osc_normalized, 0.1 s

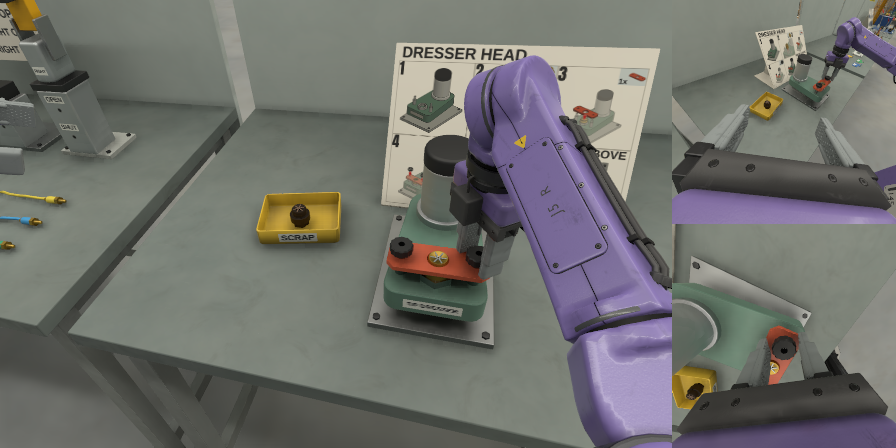R 468 -466 983, 0 0 -100, -87 -49 0, 40. L 427 70 1171, 48 -79 -38, -87 -50 -5, 94. Base. Camera 68 -367 1391, 73 16 -67, 15 -99 -7

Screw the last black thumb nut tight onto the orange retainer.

[-0.002, 0.002, -0.002, 0.000, 0.000, 0.352, 0.14, 0.000, 0.000, 0.000, 0.000, 0.000, 0.000, -1.00, 0.000, 0.000, 0.000]
